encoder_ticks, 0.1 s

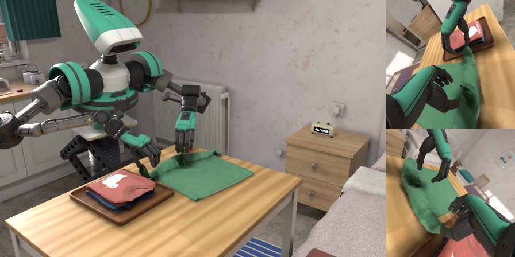R joints 35 72 -30 133 56 -52 23, 478 -173 75, 16 10 -98, 83 52 19, 47, tips 15 16 124, 21 78 125, 4 78 125, -13 78 122, -27 80 109. L joints 65 30 -51 109 64 -79 -1, 493 -5 86, -2 0 -100, -46 89 1, 47, tips 15 -16 124, 21 -78 126, 4 -78 125, -13 -78 121, -28 -80 109. Torso joints 171. Base. Camera 1342 -932 604, -61 72 -33, 77 64 -2
2448,2862,1710,3564,2689,1457,2311,47,15,16,124,21,78,125,4,78,125,-13,78,122,-27,80,109,2787,2389,1472,3287,2778,1154,2040,47,15,-16,124,21,-78,126,4,-78,125,-13,-78,121,-28,-80,109,171,0,0,2048

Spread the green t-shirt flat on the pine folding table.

2481,2826,1696,3559,2692,1401,2309,47,15,15,124,21,78,125,4,78,125,-12,78,121,-27,80,110,2783,2400,1473,3300,2762,1147,2069,47,15,-16,124,21,-78,126,4,-78,125,-13,-78,121,-28,-80,109,171,0,0,2048
